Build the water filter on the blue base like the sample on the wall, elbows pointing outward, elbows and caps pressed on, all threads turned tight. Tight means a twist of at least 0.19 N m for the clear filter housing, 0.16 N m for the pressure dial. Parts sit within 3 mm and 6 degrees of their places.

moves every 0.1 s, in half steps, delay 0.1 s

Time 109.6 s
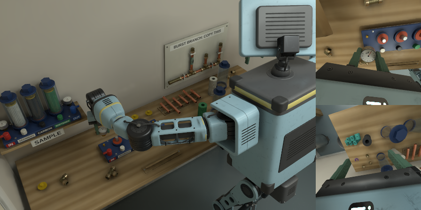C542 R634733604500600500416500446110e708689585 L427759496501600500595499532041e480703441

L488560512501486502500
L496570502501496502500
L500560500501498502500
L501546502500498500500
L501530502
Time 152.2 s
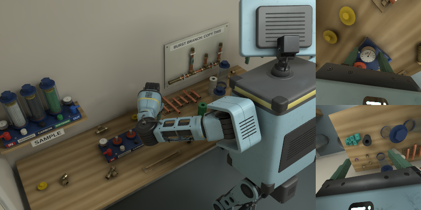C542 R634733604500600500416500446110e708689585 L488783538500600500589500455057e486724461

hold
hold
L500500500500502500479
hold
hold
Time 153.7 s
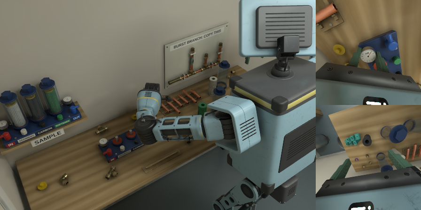C542 R634733603500600500416500446110e708689585 L489783538501600501476501403041e485721460

L498500501496610502500e499486507
L499500503498610501500
L499500503498610501500
L499500503499610503500
L499500503499610503500
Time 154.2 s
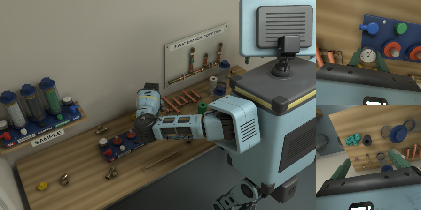C542 R634733603500600500416500446110e708689584 L488783537501600500404501471041e485719461

L500500504499612503500e498486505
L500500504499612503500
L502500504501610502500
L502500504500610500500
L502500504500610500500
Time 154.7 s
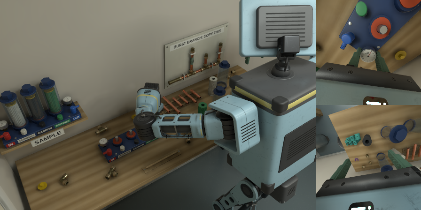C542 R634733603500600500416500446110e708689584 L488783537500600499426501567041e484716462

L502500504500610500500
L503498503500610500500e497488503
L503498501500610500500
L503498501498612501500
L503498501498612501500
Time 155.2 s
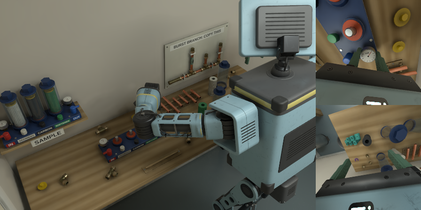C542 R634733604500600500416500446110e708689585 L488783538500600500519500598041e484715462

L503498501497610499500
L502498499497610499500e498488505
L502498499498610501500
L502498499498610501500
L502498499496602502500
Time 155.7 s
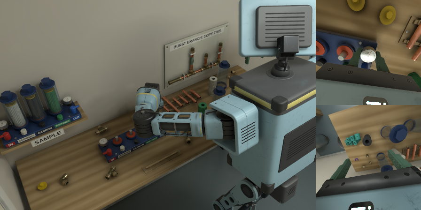C542 R634733604500600500416500446110e708689585 L488783538500600501594499534041e483713462

L501498497496564502500
L501498497498524501500
hold
hold
L499498498499498503516
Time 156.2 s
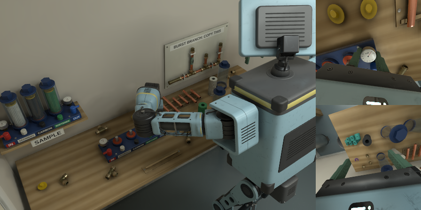C542 R634733604500600500416500446110e708689585 L488783538501600500600499506041e483713462

hold
L502498499500500500500
L500500500500500500500
L498500501500492500500
L500500500500450500500
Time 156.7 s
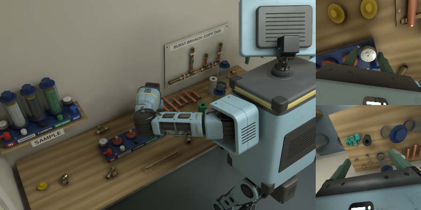C542 R634733604500600500416500446110e708689585 L488783538500600500600500508057e483713462

L500500500500406500500e500500500
L500502500501386502500
L500500500503382501500
L500500500503382501500
L499500498500382500500e502504499
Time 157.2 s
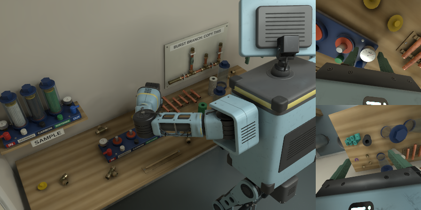C542 R634733604500600500416500446110e708689585 L488783538500600500547500588057e484714462

L500500500500380500500
L500500500502380499500
L502502499502382499500e502506499
L500500500501382502500
L501500502501382502500
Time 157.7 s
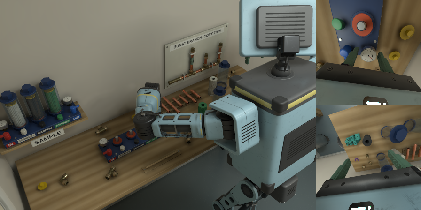C542 R634733603500600500416500446110e708689584 L488783538500600500451500587057e484716462

L500502500500382500500
L500500500502382499500e499504498
L500500500503382501500
L500500500500382500500
L500500500502382499500
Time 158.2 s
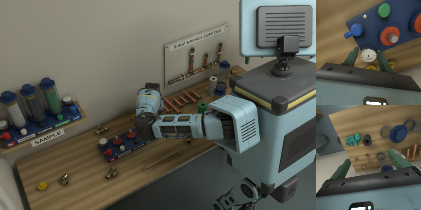C542 R634733603500600500416500446110e708689585 L488783538500600500401500485057e485718462

L500500500503382501500e501506497
L500500500500382500500
L500500500500382500500
L502502499502382499500e502508499
L501500502503382501500
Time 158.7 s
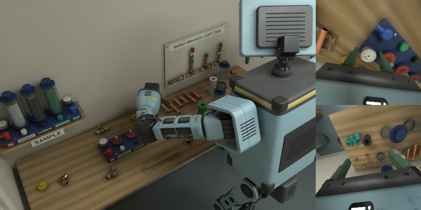C542 R634733604500600500416500446110e708689585 L488783538500600500469500405057e485721461

L500500500501380502500
L500502500500382500500
L500500500502382499500e502508499
L500500500503382501500
L500500500501390502500
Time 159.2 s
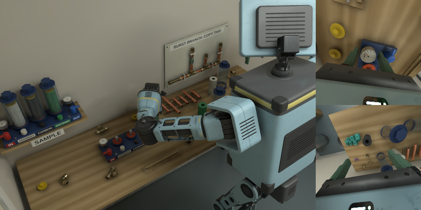C542 R634733604500600500416500446110e708689585 L488783538500600500572500430057e486724461

L500500500500430500500
L500500500
hold
L500500500500500500500
hold
L500500500500500500479
hold
